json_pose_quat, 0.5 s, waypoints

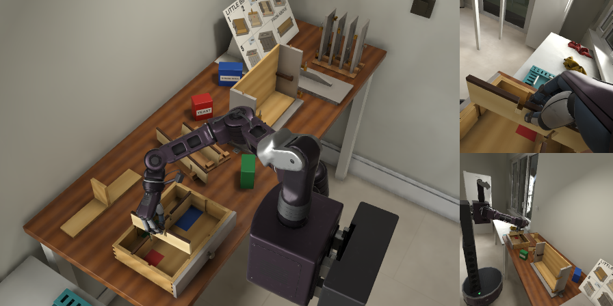R 446 -57 134, -37 4 -93, 10 100 1, 3, tips 13 32 105, 21 47 106, 5 48 105, -9 36 47, -18 35 42. Base. Camera -134 668 1396, 31 -62 -72, -88 -47 2
{"arm": {"position": [0.446, -0.057, 0.134], "rotation": [0.191, -0.047, -0.980, -0.012], "gripper": 0.003, "thumb": [0.013, 0.032, 0.105], "index": [0.021, 0.047, 0.106], "middle": [0.005, 0.048, 0.105], "ring": [-0.009, 0.036, 0.047], "little": [-0.018, 0.035, 0.042]}, "base": [0.000, 0.000, 0.000]}

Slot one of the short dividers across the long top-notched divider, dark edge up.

{"arm": {"position": [0.447, -0.057, 0.123], "rotation": [0.190, -0.059, -0.980, -0.025], "gripper": 0.000, "thumb": [0.016, 0.048, 0.099], "index": [0.018, 0.037, 0.102], "middle": [0.005, 0.040, 0.102], "ring": [-0.009, 0.036, 0.046]}, "base": [0.000, 0.000, 0.001]}
